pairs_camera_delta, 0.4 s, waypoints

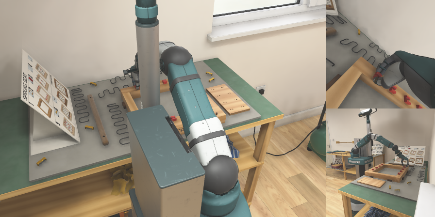R -132 -115 1391, -2 79 61, -33 -58 74, 15, tips 15 31 123, 21 61 125, 4 62 125. Base. Camera 830, -1 -79 -61

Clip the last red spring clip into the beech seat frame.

position x=+0 y=+8 z=+6 rotation rx=-0.1 ry=-0.2 rz=+0.0 grip=-15 thumb thumb_x=+1 thumb_y=+23 thumb_z=-8 index index_x=+0 index_y=-16 index_z=-6 middle middle_x=+0 middle_y=-9 middle_z=-4 | base forward=+0 left=+0 turn_left=+0.0
